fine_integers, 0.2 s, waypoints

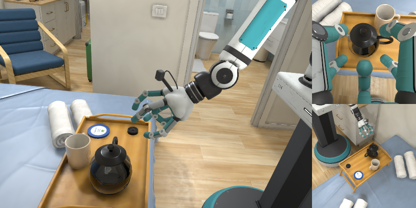R 651 163 459, 75 4 -66, -50 -62 -61, 61, tips 0 -53 147, 50 -16 147, 24 33 147, 13 -17 93, -39 -13 147. Camera 661 711 835, -5 -87 -50, -99 0 10
65122,16320,45864,-23038,10920,-10214,6078,0,-5340,14669,4994,-1601,14703,2380,3306,14717,1279,-1669,9283,-3911,-1304,14686

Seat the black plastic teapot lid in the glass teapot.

done
